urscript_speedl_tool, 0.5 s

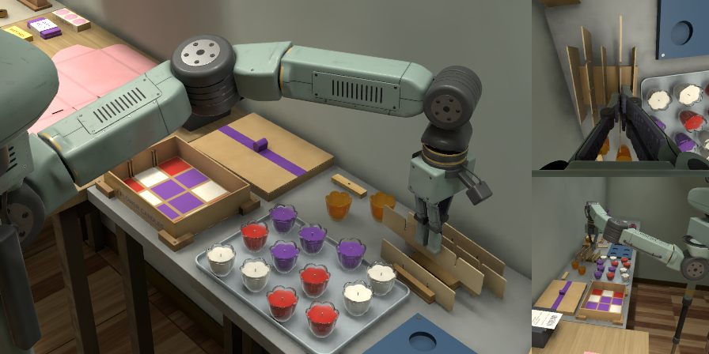R 257 790 963, 0 100 0, -81 0 -59, 1. Base. Camera 877, 0 58 82, 100 0 0

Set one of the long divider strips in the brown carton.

speedl(in_tool([-0.179, 0.101, -0.064, 0.00, 0.00, -0.04]), a=5)
rq_move(255)
set_base([0.000, -0.001, 0.000])
